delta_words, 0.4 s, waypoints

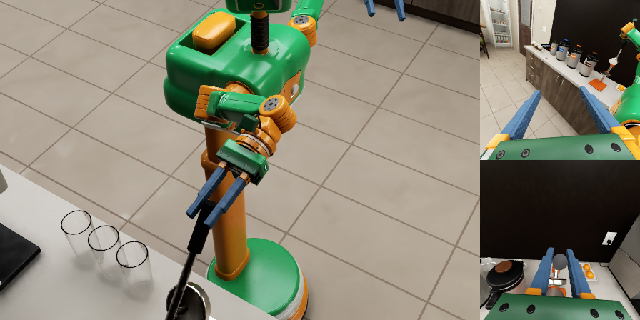R -98 813 628, -58 25 -78, -80 -1 60, 26. L 336 937 1360, 8 32 -94, -92 -34 -20, 80. Camera 1361, -3 73 68, 100 4 0

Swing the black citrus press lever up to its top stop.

R left 4 up 2 near 2 tipaway 0 close 26 L left 2 up 1 near 1 tipaway 0
